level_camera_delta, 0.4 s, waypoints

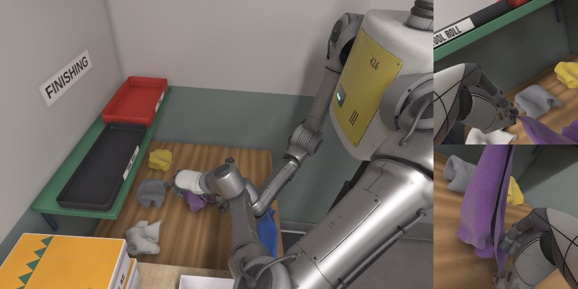R 14 846 613, -12 98 13, -64 -18 75, 35, tips 14 25 134, 25 77 135, 7 77 135, -11 77 131. L -84 685 539, -19 94 27, 94 25 -22, 0, tips 18 -46 135, 27 -54 136, 6 -51 136, -11 -52 131. Base. Camera 885, 3 66 75, 100 -4 0

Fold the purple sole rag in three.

R499516502500500500501t500500500i500500500m500500500r500500500 L500500500t502481493i496511495m499505497
